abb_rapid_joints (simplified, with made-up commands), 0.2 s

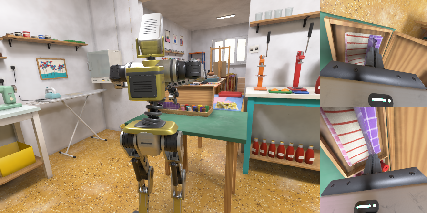R joints 82 11 -100 74 -126 72 -3, 583 -38 82, 49 -11 -86, 84 -20 51, 2. L joints 72 31 -83 74 58 -58 -55, 628 154 81, 49 -12 -86, 84 -20 51, 2. Torso joints 425. Base. Camera -855 -281 399, 94 26 -23, 25 -97 -5
T_ROB_R: MoveAbsJ [81.5,10.6,-100.3,73.9,-126.3,72.0,-3.2], v10, fine, tool0;
T_ROB_R: g_MoveTo 1.9;
T_ROB_L: MoveAbsJ [71.8,30.9,-82.8,73.9,58.4,-57.6,-54.7], v10, fine, tool0;
T_ROB_L: g_MoveTo 2.1;
Set_torso [424.9];
Set_base [0.0,0.0,0.0];

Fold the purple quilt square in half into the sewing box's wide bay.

T_ROB_R: MoveAbsJ [80.6,10.8,-100.9,75.8,-127.2,72.3,-1.3], v80, fine, tool0;
T_ROB_R: g_MoveTo 0.6;
T_ROB_L: MoveAbsJ [70.5,32.5,-83.2,76.6,57.1,-57.3,-53.1], v100, fine, tool0;
T_ROB_L: g_MoveTo 1.9;
